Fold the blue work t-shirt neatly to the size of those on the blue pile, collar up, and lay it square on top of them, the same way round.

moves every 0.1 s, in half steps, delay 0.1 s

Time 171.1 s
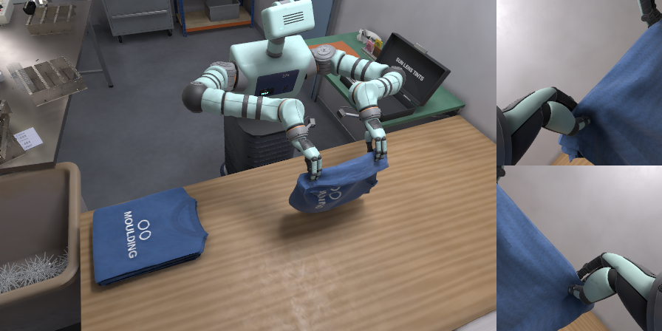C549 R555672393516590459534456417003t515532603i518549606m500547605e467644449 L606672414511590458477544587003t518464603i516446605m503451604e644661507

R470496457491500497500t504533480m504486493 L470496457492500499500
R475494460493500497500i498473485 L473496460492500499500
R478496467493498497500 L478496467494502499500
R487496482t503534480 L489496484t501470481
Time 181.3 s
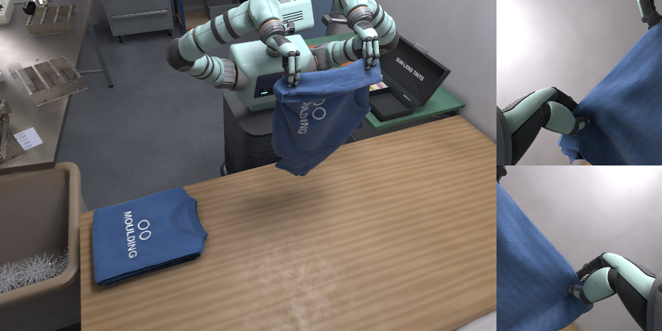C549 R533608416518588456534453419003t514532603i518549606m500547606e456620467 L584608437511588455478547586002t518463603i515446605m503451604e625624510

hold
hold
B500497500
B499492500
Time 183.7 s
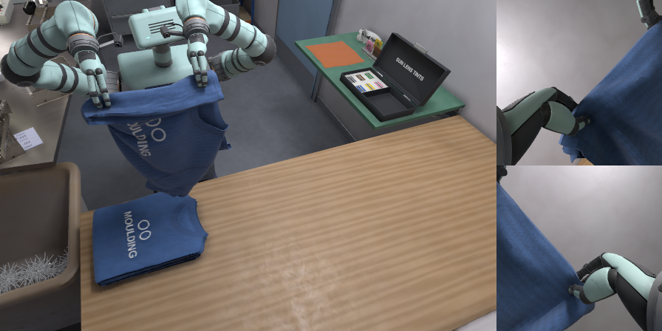C549 R423608391518588456533453419003t514532603i518549606m500547606e346620442 L474608411512588455479547586002t518463603i515446605m503451604e515623485

B494450500
B494456500
B495462500
B496469500
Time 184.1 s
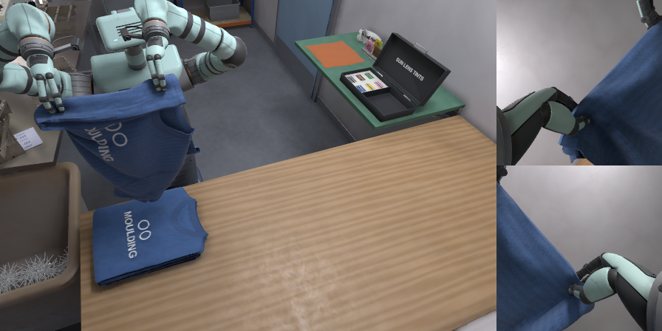C549 R401608385518588456533453418003t514532603i518549606m500547606e324620437 L451608406512588455479547586002t518463603i515446605m503451604e493624480

B497475500
L507498505 B498482500
B499490500
hold
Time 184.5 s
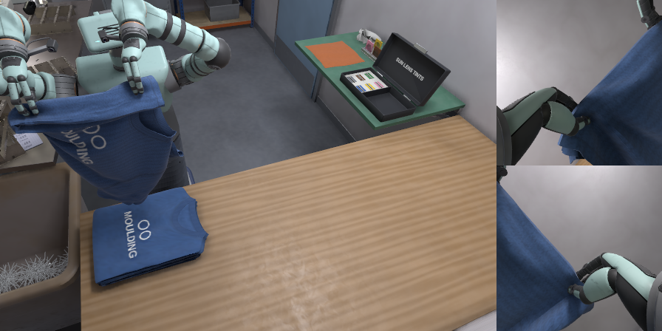C549 R389608383518588456533453419003t514532603i518549606m500547606e313620434 L440608404512588455479547586002t518463603i515446605m503451604e482624477

hold
hold
hold
hold
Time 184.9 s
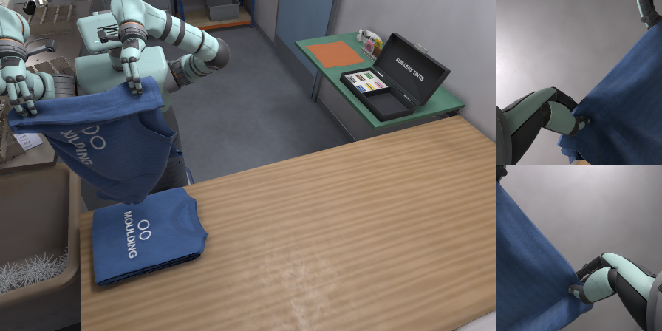C549 R390608383517588456534453419003t514532603i518549606m500547606e312620434 L441608404512588455479547586002t518463603i515446605m503451604e481624477

hold
hold
hold
hold
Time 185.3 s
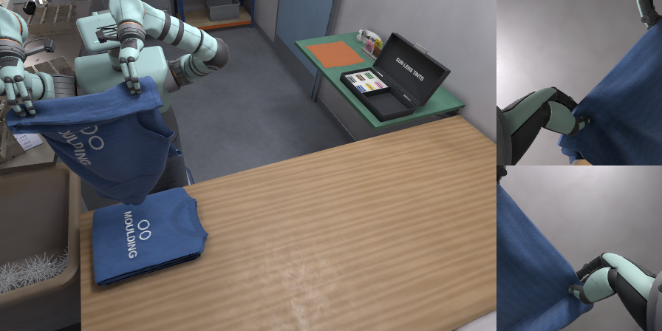C549 R389608383518588456533453419003t514532603i518549606m500547606e312620434 L440608403512588455479547586002t518463603i515446605m503451604e481624477

hold
hold
hold
hold
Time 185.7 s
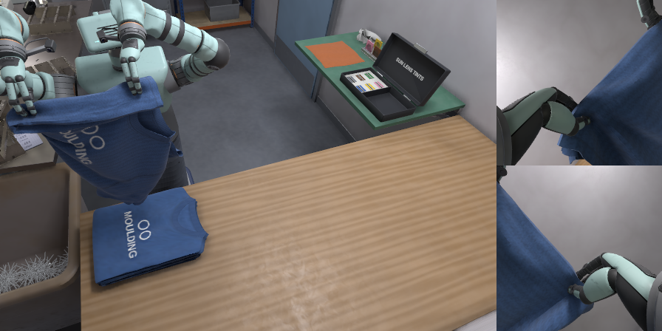C549 R389608383518588456533453419003t514532603i518549606m500547606e312620434 L440608404512588455479547586002t518463603i515446605m503451604e481624477

hold
hold
hold
hold
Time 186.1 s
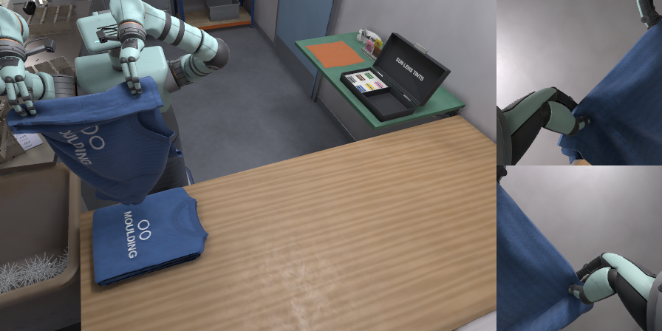C549 R389608383518588456533453419003t514532603i518549606m500547606e312620434 L440608404512588455479547586002t518463603i515446605m503451604e481624477

hold
hold
hold
hold
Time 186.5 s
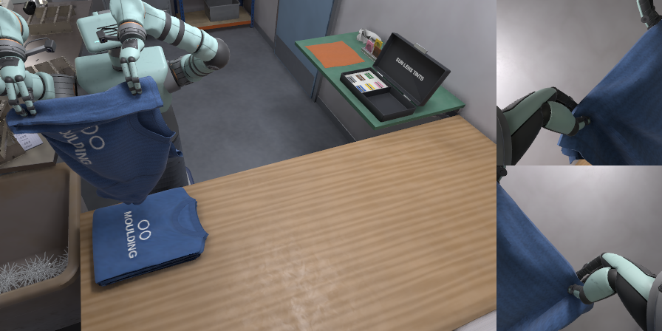C549 R389608383518588456533453419003t514532603i518549606m500547606e312620434 L440608404512588455479547586002t518463603i515446605m503451604e481624477

hold
hold
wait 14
R503506504 L503506504
R507516503 L507518503500498500500
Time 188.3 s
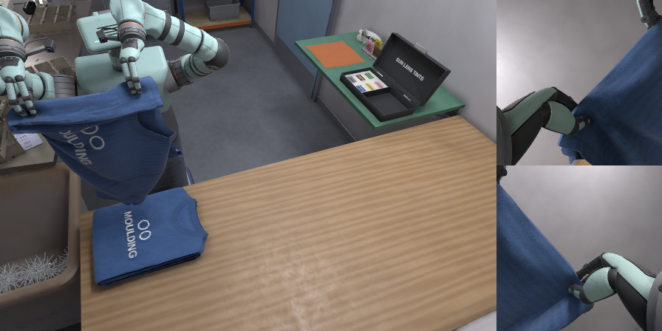C549 R389608383518588456533453419003t514532603i518548606m500547606e312620434 L440608404512588455479547586002t518463603i515446605m503451604e481624477

R510522500 L511524502
R510524500 L512524500498498500500
R510526498 L510526500498498500500
R509528496 L508528499500498502500
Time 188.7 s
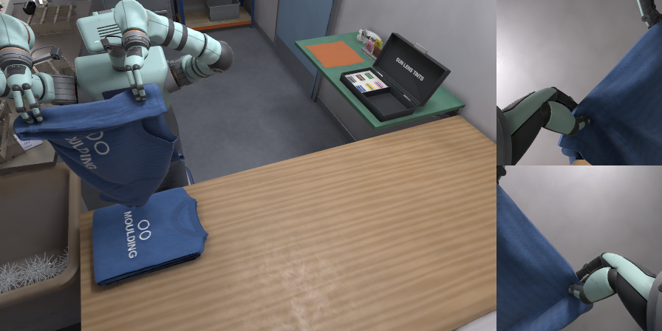C549 R391613382518588456533453419003t514532603i518548606m500547606e311622433 L442613403512588454478547585002t518463603i515446605m503451604e484626477

R507528493 L507528493
R506528491 L508530488
R507530484502498500500 L509530484
R509532480 L511532480
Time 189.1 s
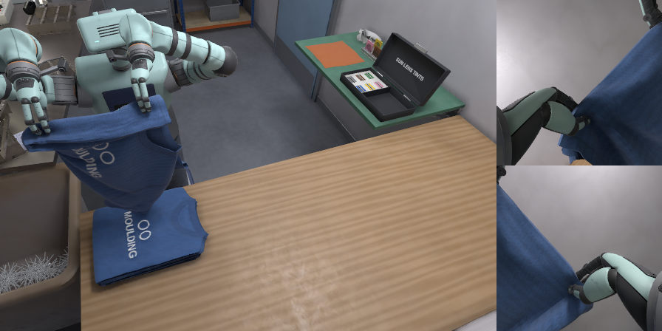C549 R393620380518588456533453419003t514532603i518548606m500547606e310624431 L444620401512588455477547585002t518463603i515446605m503451604e487630476

R512532474500500500500 L510532476
R513532471 L511532472
R513532469 L514532467
R514534465 L514534465
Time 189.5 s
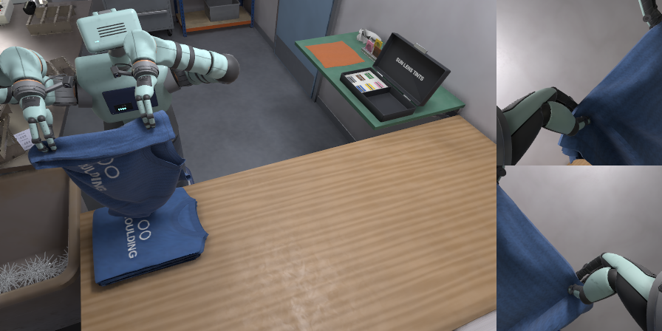C549 R395628374518588457534453418003t514532603i518548606m500547606e311627428 L446628395512588455477547585002t518463603i515446605m503451604e489635474

R515534461 L514534463
R515534461 L515534461
R515534461 L517534460
R515534461 L515536461
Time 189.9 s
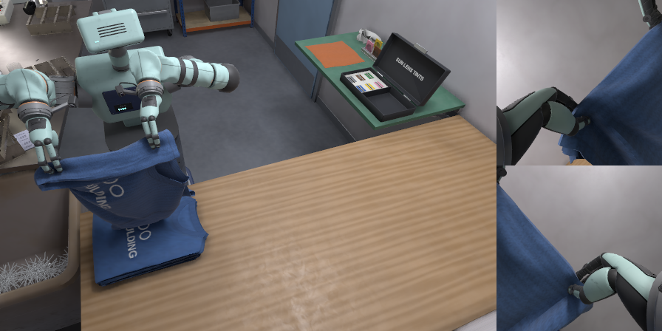C549 R399636365518589457534453418003t514532603i518548606m500547606e314632424 L449636386512589455477546585002t518463603i515446605m503451604e489642470

R516536463 L514536463
R514536463e520518484 L514536465
R512536465 L514536465
R512536467 L514536467
